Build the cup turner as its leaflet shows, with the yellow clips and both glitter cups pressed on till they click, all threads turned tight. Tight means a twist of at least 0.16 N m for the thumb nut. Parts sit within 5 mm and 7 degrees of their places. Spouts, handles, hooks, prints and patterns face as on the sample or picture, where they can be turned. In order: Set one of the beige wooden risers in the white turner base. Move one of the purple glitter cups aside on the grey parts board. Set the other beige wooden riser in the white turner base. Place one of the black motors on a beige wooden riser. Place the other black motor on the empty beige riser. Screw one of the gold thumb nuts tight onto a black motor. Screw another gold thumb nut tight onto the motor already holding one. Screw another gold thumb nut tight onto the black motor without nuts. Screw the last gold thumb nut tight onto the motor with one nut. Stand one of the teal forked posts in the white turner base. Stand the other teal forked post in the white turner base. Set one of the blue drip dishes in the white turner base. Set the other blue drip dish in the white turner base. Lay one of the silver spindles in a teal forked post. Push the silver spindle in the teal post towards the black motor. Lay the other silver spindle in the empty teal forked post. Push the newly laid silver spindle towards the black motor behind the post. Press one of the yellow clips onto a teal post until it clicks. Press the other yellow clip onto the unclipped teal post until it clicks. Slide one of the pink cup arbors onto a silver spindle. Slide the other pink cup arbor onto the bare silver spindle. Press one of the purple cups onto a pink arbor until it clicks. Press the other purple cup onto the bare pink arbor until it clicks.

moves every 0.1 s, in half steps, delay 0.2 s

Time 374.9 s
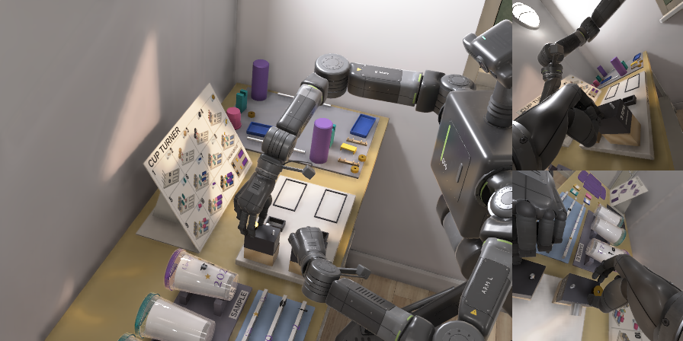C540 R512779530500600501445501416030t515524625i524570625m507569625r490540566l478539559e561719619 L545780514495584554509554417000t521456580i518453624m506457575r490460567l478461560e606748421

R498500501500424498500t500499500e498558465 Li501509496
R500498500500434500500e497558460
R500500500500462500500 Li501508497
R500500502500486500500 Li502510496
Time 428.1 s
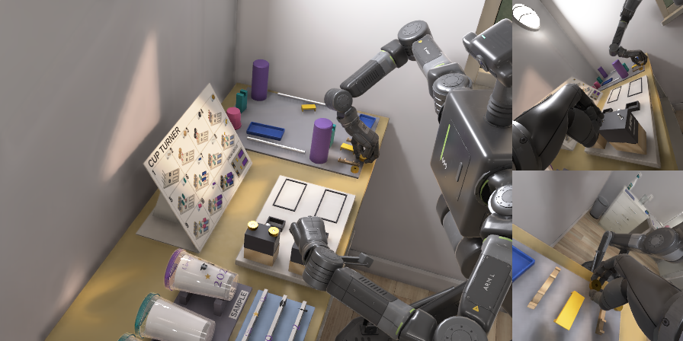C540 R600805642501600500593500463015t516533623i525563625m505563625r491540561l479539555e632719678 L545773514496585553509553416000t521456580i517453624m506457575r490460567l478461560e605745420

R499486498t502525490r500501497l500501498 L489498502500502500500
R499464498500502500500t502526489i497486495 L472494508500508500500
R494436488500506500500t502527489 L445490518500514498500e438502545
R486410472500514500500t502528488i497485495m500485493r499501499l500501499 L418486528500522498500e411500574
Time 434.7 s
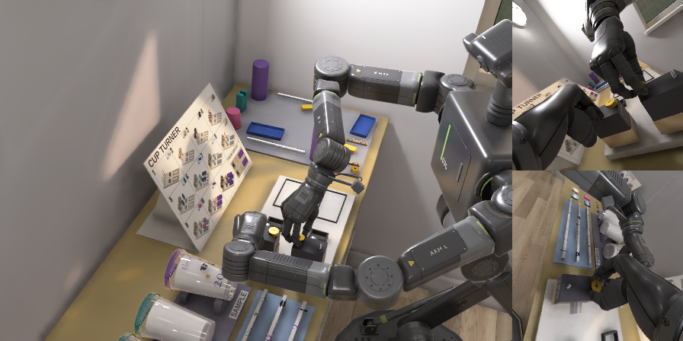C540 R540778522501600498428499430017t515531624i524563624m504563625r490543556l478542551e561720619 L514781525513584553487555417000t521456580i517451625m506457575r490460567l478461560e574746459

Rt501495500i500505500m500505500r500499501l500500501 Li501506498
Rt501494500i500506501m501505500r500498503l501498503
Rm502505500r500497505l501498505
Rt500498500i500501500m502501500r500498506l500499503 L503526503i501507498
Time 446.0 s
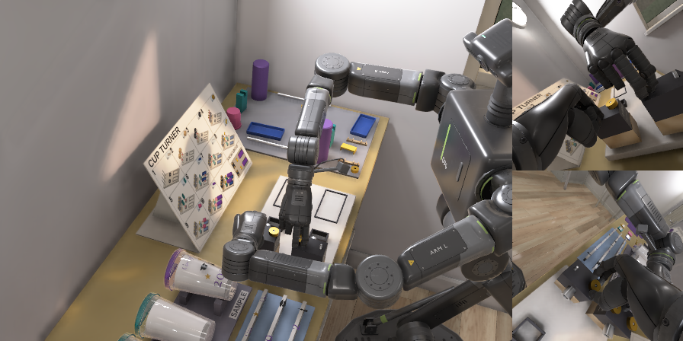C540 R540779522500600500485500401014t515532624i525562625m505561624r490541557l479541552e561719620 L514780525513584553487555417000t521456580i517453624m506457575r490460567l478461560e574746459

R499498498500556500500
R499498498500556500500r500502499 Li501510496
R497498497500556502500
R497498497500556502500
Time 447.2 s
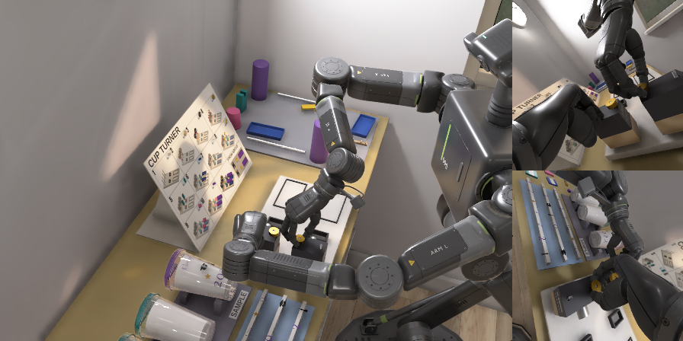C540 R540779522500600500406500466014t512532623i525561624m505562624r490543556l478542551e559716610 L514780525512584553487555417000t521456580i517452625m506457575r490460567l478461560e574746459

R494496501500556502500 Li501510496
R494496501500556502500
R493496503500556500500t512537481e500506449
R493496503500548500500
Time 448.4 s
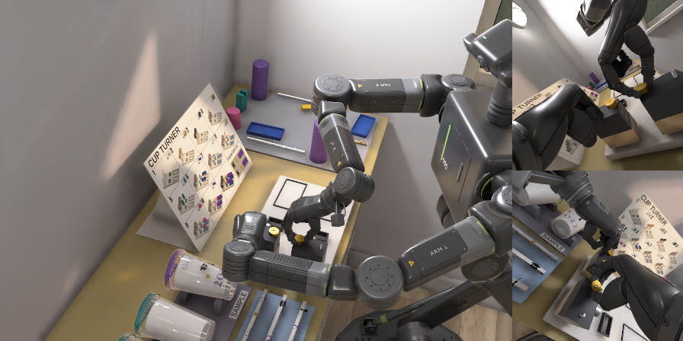C540 R540779522500600501403500526014t510532623i526560624m506563624r490543556l478542551e558719593 L514781525513584554487555417000t521456580i517451625m506457575r490460567l478461560e574746459

Rt500499499i500502500m500502500 Li501509496
Rt501499499i500502500m500502500 Li501510496
Rt501496499i500505500m500505500r500500501l500500501
Rt504495500i499506500m500505500r500498504l500498504
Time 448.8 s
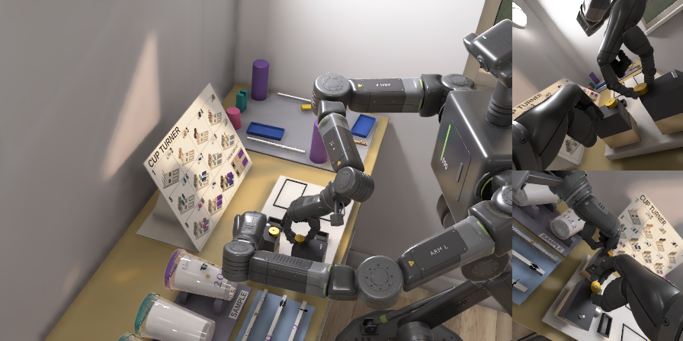C540 R540779522500600501404500527020t509528624i526562625m506564624r490543556l478542551e558719593 L514781525513583554487555417000t521456580i517451625m506457575r490460567l478461560e574746459

Rt505495501m500503501r500499503l501497504 Li502511496
Rt504498501i498503501r500498506l500499504
R500500502500496500500t502500501r500499505l500500502 L504528501i502513495
R500500502498466500500r500500504l500500502
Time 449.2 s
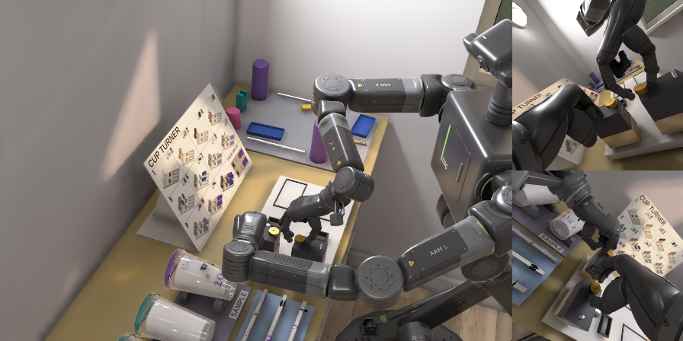C540 R539779522500600501404500527030t513523624i525568625m506569625r490542559l478539554e558719593 L514781525513583554487555417000t521456580i517451625m506457575r490460567l478461560e574746459

R500500502498428500500r500500502
R499500504500402500500r500500502l501500502e504482589
R500500502500394500500
R500500500500394498500r500500502l500500502e512482589 Li502511496
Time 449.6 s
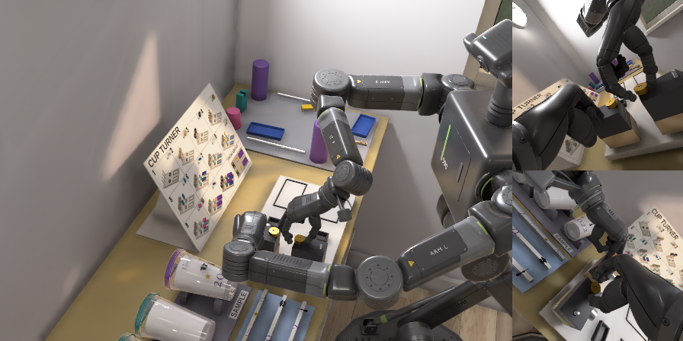C540 R539779522500600500400500498030t514524624i524569626m506569625r490541564l478539556e558718598 L514781525513583554487555417000t521456580i517452624m506457575r490460567l478461560e574746459

R502498499498398500500l500500502
R518496494498428500500 Li501510496
R533496489498464500500 Li502511496
R512498511
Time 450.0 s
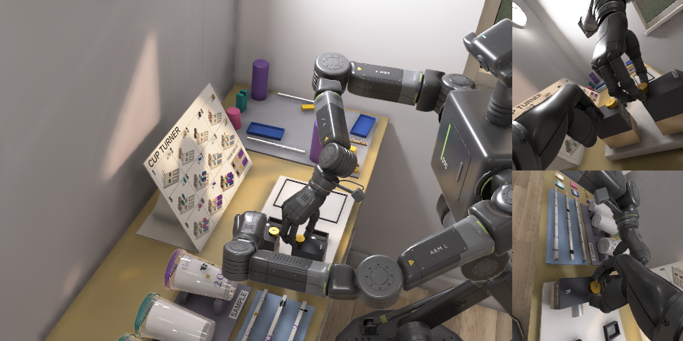C540 R540779522500600501423500436030t514524624i524569626m506569625r490541566l478539559e559715614 L514781525513584553487555417000t521456580i517453624m506457575r490460567l478461560e574746459

R471500538e510492535 Li501509496
R449500533m501497499
R459500501
R496500464
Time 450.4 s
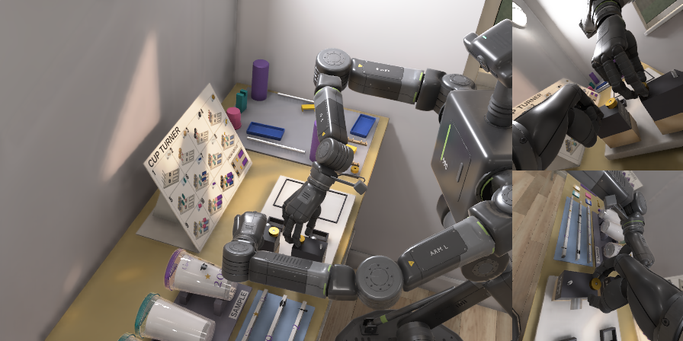C540 R539779524500600500429500430032t514524624i524571626m506570626r490541566l478540559e561714619 L514781525513583554487555417000t521456580i517451625m506457575r490460567l478461560e574746459

R530500449 Li502511495
R546498468 Li502511495
R544498498t503504500 Li502512495
R504500538m499500500
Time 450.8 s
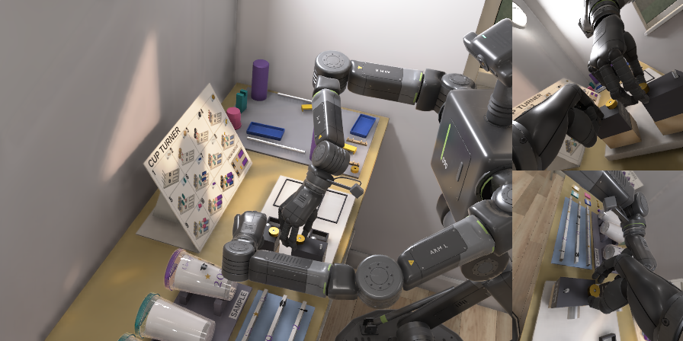C540 R540779519500600500429500430033t513521625i524569626m507569625r490541566l478540559e560714615 L514780525513583554487555417000t521456580i517452625m506457575r490460567l478461560e574746459

R464500559t501501500e514492555
R446500539e509490533
R459500501
R496500462
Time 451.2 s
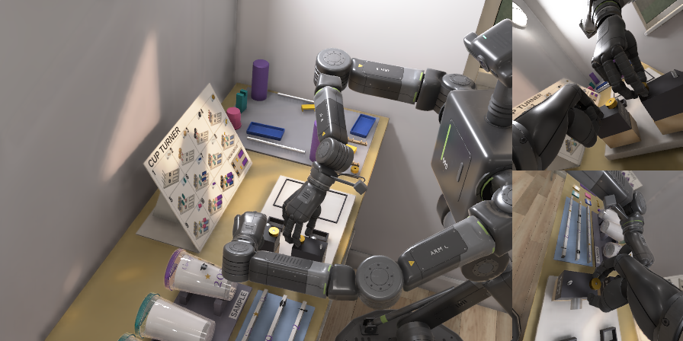C540 R539779525500600500429500430031t515525625i524572626m506570626r490541566l478540559e561714619 L514781525513583554487555418000t521456580i517451625m506457575r490460567l478461560e574746459

R531500448
R547500466
R544498498
R504500538
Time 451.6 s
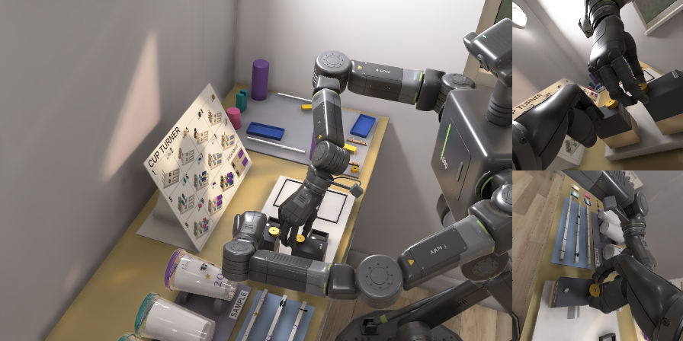C540 R540779519500600500428500430033t514521625i524569626m506569625r490541566l478540559e560714615 L514780525513584554487555417000t521456580i517452624m506457575r490460567l478461560e574746459

R464498559e514490555
R448500539e509490533
R459500499500498500500e498494491
R497500460500488500500
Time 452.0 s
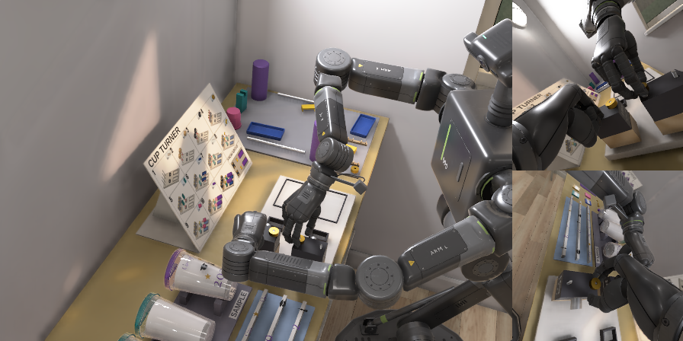C540 R539779525500600500428500430032t515524625i524572626m506570626r490541566l478540559e561714619 L514781525513583554487555417000t521456580i517452625m506457575r490460567l478461560e574746459

R529500447500476500500
R533500471500468500500
R516498502500464500500
R497500522500464500500t501504499
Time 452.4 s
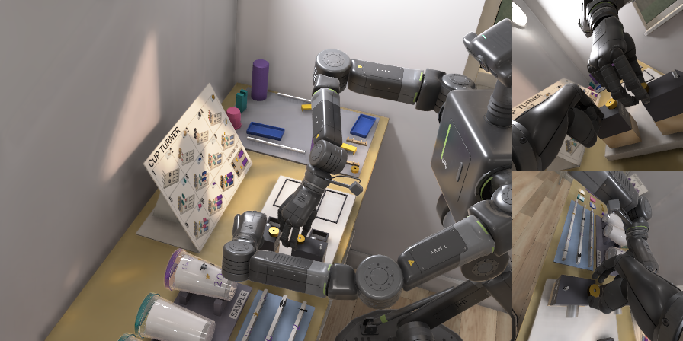C540 R540779519500600500436500423033t514521625i524569626m506569625r490541566l478540559e560714616 L514780525513584554487555417000t521456580i517452624m506457575r490460567l478461560e574746459

R491500522500462500500t500501500e507488524
R493500513500452498500e504486511
R495498505500440500500e501496504
R496498499500430500500
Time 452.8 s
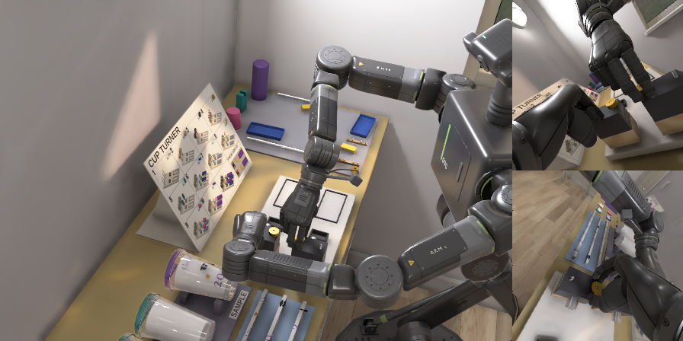C540 R540779522500600500456500410029t515525624i524569626m506569625r490541566l478540559e561713619 L514781525513584554487555417000t521456580i517452624m506457575r490460567l478461560e574746459

R498500500498442500500
Re500532500
hold
R502498500500498500500t500501500i500499500
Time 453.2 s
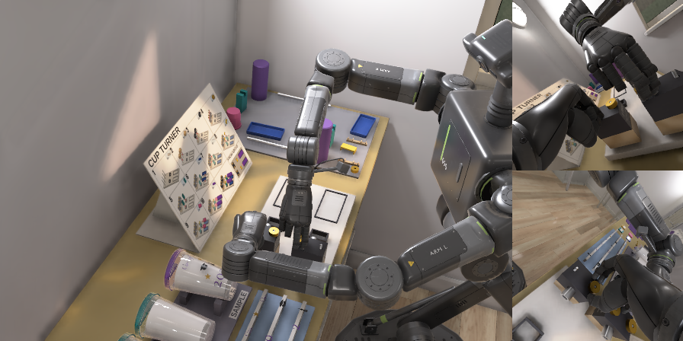C540 R539779522500600500494500400030t515524625i524569626m506569625r490541566l478540559e561715619 L514781525513583554487555417000t521456580i517452625m506457575r490460567l478461560e574746459

Rt500507500i500493500m500494500
R500500500t500509500i500491500m500492500
Rt500512497i499494498m500494498r500500499l500500499
Rt502525491i498489496m500490495r500500497l500500498
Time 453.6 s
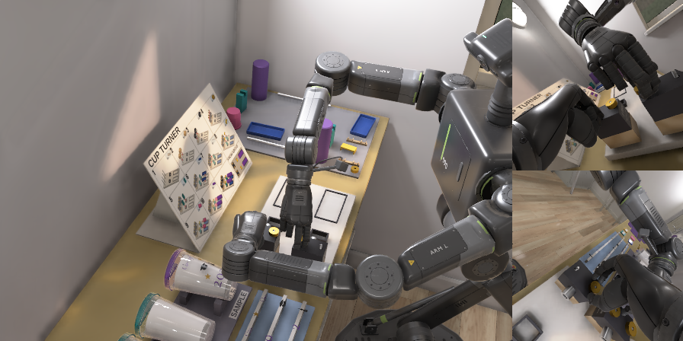C540 R540779522500600500496500400023t515527625i524566626m506566625r490541566l478540559e561717619 L514781525513584554487555417000t521456580i517452625m506457575r490460567l478461560e574746459

Rt504537482i497483493m499484492l501500497 Li502511495
Rt505538481i497481493m499483492r500500497
Rt505538481i497480492m500482492r500500497l501501498
Rr500500497l501500498 Li502512495
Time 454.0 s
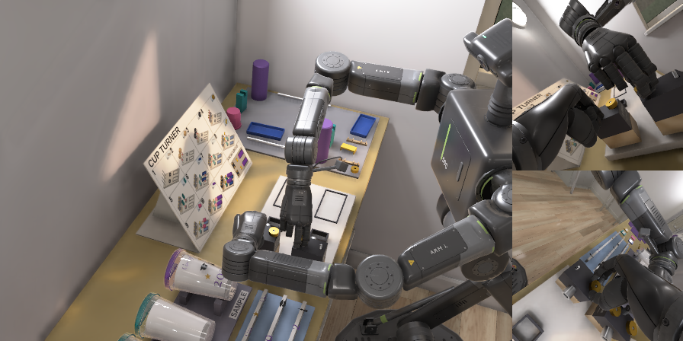C540 R540779522500600500496500400016t515532624i524563625m505563624r490541564l479540557e561717619 L514780525513584554487555417000t521456580i517452624m506457575r490460567l478461560e574746459

Rr500500497l500500498 Li503513494
Rr500500497l500500498
Li502512495
R500498498500504500500r500501497l500501498 Li503513495
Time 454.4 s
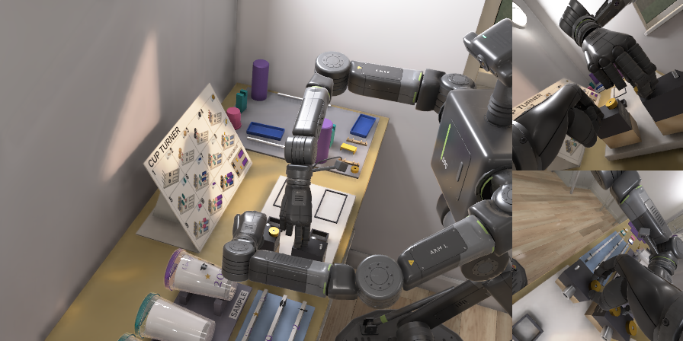C540 R540779522500600500495500400016t516532624i524563625m507563624r490540560l479540554e561717619 L514780525513583554487555417000t521456580i517452624m506457575r490460567l478461560e574746459

R500498498500522500500
R500498498500540500500 Li502511495
R500498498500552500500r499501499l500501499
R500498498500556500500 Li502511495
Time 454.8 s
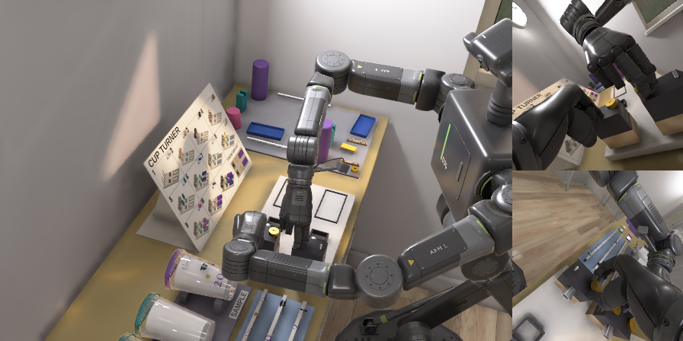C540 R540779522500600500487500401016t514532624i524563625m508563624r490541557l479541552e561716619 L514781525513584554487555417000t521456580i517454624m506457575r490460567l478461560e574746459

R499498498500556500500t508530486i497484494m497485493r499501499l500501499
R499498498500556500500t510528488i497486495r500501499 Li496508496
R498498500500556500500t513532485i497485494m497483492 L501528496i500507497
R496498499500554502500t514536482i497484493m499482491e495498485 Li501508496
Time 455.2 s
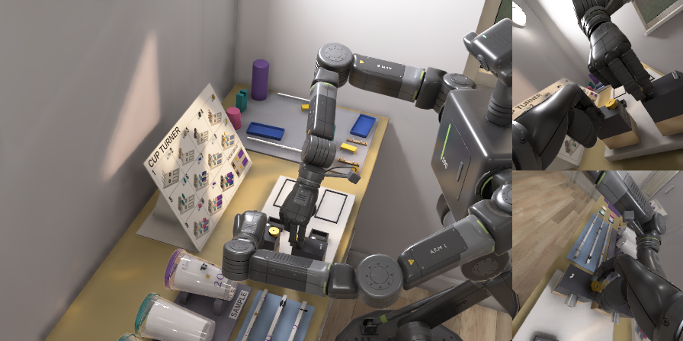C540 R540779522500600500454500411015t509532623i524561625m507563625r490542556l478542551e561711619 L515780525513584553487555417000t521457580i518456623m506457575r490460567l478461560e574746459

R498498500500542502500t515538481i497482493m499481491 Li497507497
R498496500500530500500 Li500506497
R499498498500522498500t516538481 Li500506497
R499498496500518498500t517536481i495481492m501487493 Li501508496
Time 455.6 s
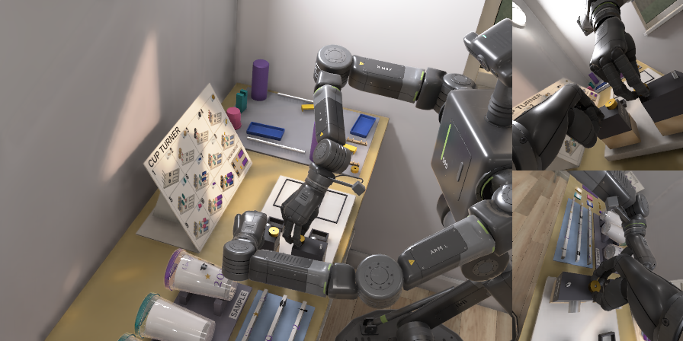C540 R540779522499600500429499429012t509533623i525561625m505560624r490543556l478542551e560711617 L515780525513584553487555417000t521457580i518455624m506457575r490460567l478461560e574746459

R499496496500518500500
R499496496500518500500t518534482m501489494
R501496496500520500500t518533483i494482492
R498500500500494500500 Li501507497
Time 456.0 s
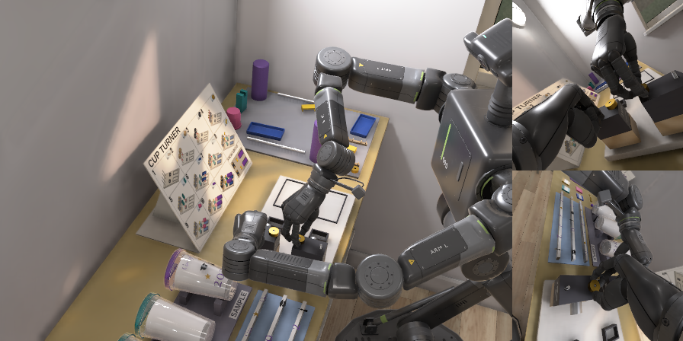C540 R540779522499600500421500439011t509534623i526562625m505559624r490543556l478542551e560712615 L515780525513584553487555417000t521457580i518455623m506457575r490460567l478461560e574746459

Rt519533484i495481492 Li500506497
hold
Ri496478491m501490495 Li500505497
hold
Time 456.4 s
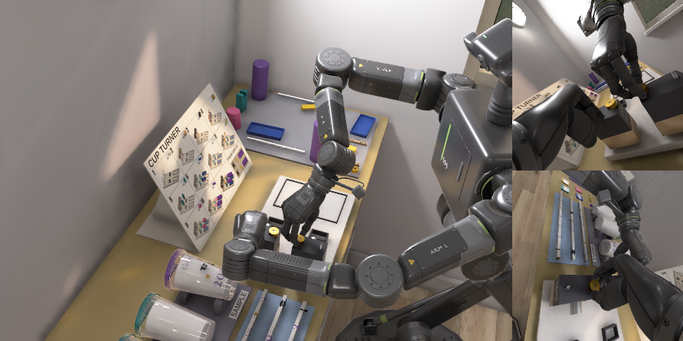C540 R539779523499600500422499437013t511533623i525564625m505559623r490543556l478542551e560712615 L515780525513584553487555417000t521457580i518455623m506457575r490460567l478461560e574746459

R499500498500500500500 Li499503498
Li498502498
Li497500499
Rt513534483m499496498 Li498504499
